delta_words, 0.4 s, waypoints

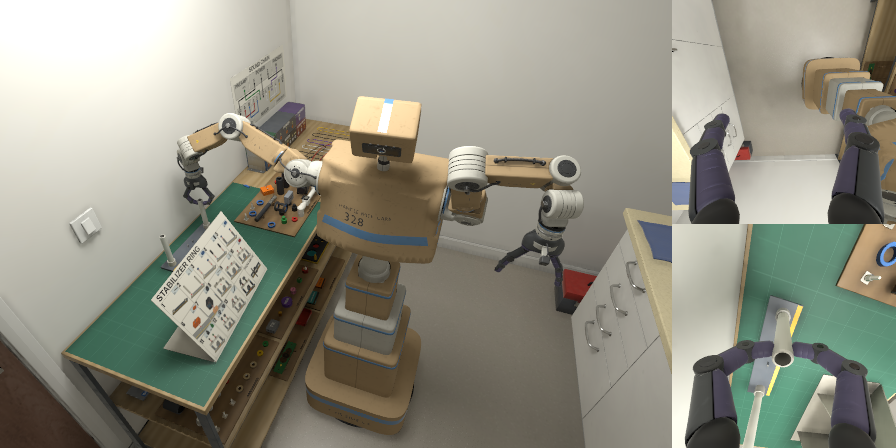R -558 1027 1330, 1 100 -1, 100 -1 -9, 15, tips 0 -17 130, 0 15 131. L 516 780 716, 0 100 0, -94 0 33, 126, tips 0 75 146, 0 -74 147. Base. Camera 1164, 1 65 76, 100 -1 0

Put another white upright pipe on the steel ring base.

R up 2 away 1 tipaway 0 open 19t500487501i500513500 L right 0
